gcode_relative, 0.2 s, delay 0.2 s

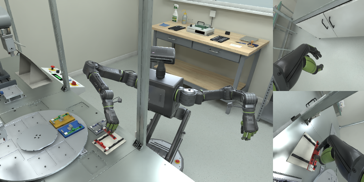R 476 -86 49, 38 -11 -92, 28 96 0, 5, tips 15 29 124, 16 55 126, 7 44 66, -10 40 59, -21 39 53. L 78 595 65, -24 -2 -97, -85 -48 21, 25, tips 15 -27 124, 24 -67 125, 7 -67 126, -10 -40 66, -21 -39 59. Base. Camera 1237 575 939, -73 -46 -52, -54 84 2

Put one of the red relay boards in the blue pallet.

T1 G91 G1 X5.3 Y-24.5 Z1.0 A0.3 B0.3 C-7.3 S0.0
T1 M100 (middle) 0.0 0.5 -1.1
T1 M100 (ring) -0.4 0.8 -1.0
T1 M100 (little) -0.4 1.0 -0.9
T2 G91 G1 X0.0 Y0.0 Z0.0 A0.0 B0.0 C0.0 S25.3
